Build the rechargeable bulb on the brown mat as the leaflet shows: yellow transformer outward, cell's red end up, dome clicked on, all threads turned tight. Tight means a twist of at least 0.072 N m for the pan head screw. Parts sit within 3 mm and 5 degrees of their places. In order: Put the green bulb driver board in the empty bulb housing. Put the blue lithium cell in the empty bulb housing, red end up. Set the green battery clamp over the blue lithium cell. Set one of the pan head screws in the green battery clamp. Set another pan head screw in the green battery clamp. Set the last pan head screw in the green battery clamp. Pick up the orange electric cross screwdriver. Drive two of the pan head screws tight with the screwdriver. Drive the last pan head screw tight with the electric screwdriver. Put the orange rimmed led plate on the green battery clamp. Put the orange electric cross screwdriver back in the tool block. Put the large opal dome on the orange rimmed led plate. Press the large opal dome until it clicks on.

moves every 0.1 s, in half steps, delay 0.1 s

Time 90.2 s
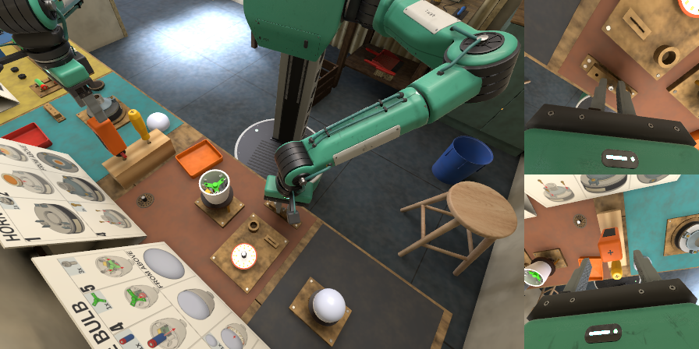C556 R408605362500600500422500563070e394563453 L523658328500600500402500518017e603563356

L500498500
hold
hold
L501496503
L501482503
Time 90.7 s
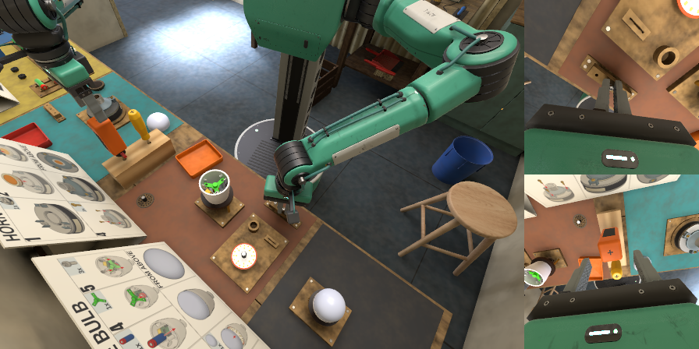C556 R408605362500600500422500563070e394563453 L523658327500600500402500518008e603563356

L499466502
L490446504500504500500e490474503
L475434507500508500500e480468503
L452430511500516500500
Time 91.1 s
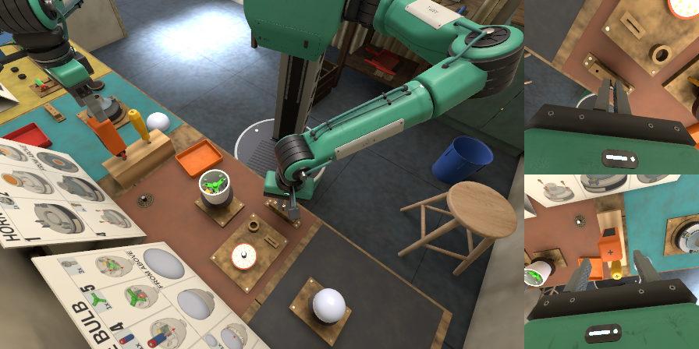C556 R408605362500600500422500563070e394563453 L522652327500600499402500519008e603560357

L432434514501522498500
L421438514501526498500
L419438513500528500500e430482502
L421438516499528502500e431482505
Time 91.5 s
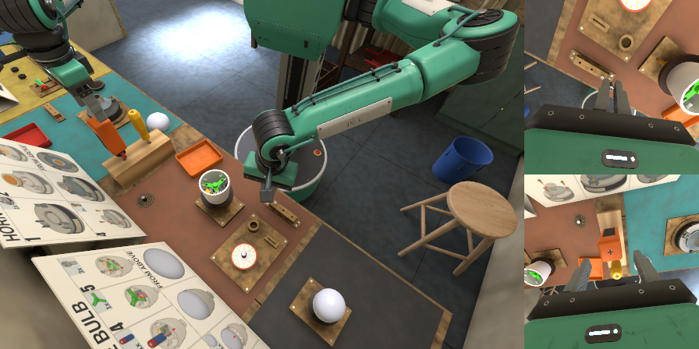C556 R408605362500600500422500563070e394563453 L509638330501600500406501533008e594555357

L421438516499528502500e426484507
L416452516500528500500e419494509
L413468517500528500500e410504509
L419488515500526500500e416516510
